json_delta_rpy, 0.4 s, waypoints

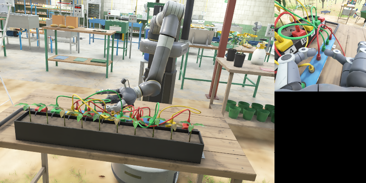R 706 -29 86, 66 -66 -35, -71 -70 -1, 22, tips 0 -24 158, 30 119 161, 0 22 160, -30 121 161. Base. Camera 1640 535 572, -87 -36 -34, -41 91 9

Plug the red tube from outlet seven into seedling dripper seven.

{"arm": {"position": {"x": -22.1, "y": -2.6, "z": 43.0}, "rotation": {"roll": 12.3, "pitch": 3.6, "yaw": -0.2}, "grip": 0.16, "thumb": {"thumb_x": 0.0, "thumb_y": -1.2, "thumb_z": -0.3}, "index": {"index_x": 0.0, "index_y": 4.7, "index_z": -3.5}, "middle": {"middle_x": 0.0, "middle_y": 0.5, "middle_z": 0.1}, "ring": {"ring_x": 0.0, "ring_y": 4.1, "ring_z": -4.1}}}
